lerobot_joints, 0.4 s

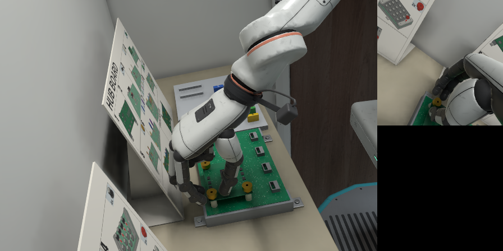R joints -35 8 108 -40 40 37, 579 306 60, -1 0 -100, 99 12 -1, 24, tips 21 43 176, 34 89 178, 9 89 178, -14 57 88, -30 56 79. Torso joints 393. Camera 528 809 561, 11 -82 -57, -99 -2 -17
{"j1.pos": -34.6, "j2.pos": 7.7, "j3.pos": 107.9, "j4.pos": -39.7, "j5.pos": 40.1, "j6.pos": 37.3, "grip.pos": 18, "thumb_x.pos": 20.7, "thumb_y.pos": 43.5, "thumb_z.pos": 176.2, "index_x.pos": 33.6, "index_y.pos": 89.3, "index_z.pos": 177.7, "middle_x.pos": 9.4, "middle_y.pos": 88.8, "middle_z.pos": 177.7, "ring_x.pos": -13.8, "ring_y.pos": 57.0, "ring_z.pos": 87.9, "little_x.pos": -30.5, "little_y.pos": 55.9, "little_z.pos": 79.2, "t1.pos": 392.6}

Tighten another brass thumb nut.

{"j1.pos": -34.4, "j2.pos": 7.4, "j3.pos": 107.9, "j4.pos": -39.4, "j5.pos": 40.3, "j6.pos": 36.8, "grip.pos": 17, "thumb_x.pos": 21.1, "thumb_y.pos": 44.0, "thumb_z.pos": 176.2, "index_x.pos": 33.5, "index_y.pos": 89.0, "index_z.pos": 177.7, "middle_x.pos": 9.4, "middle_y.pos": 88.7, "middle_z.pos": 177.7, "ring_x.pos": -13.7, "ring_y.pos": 57.0, "ring_z.pos": 93.1, "little_x.pos": -30.1, "little_y.pos": 55.4, "little_z.pos": 84.3, "t1.pos": 392.6}
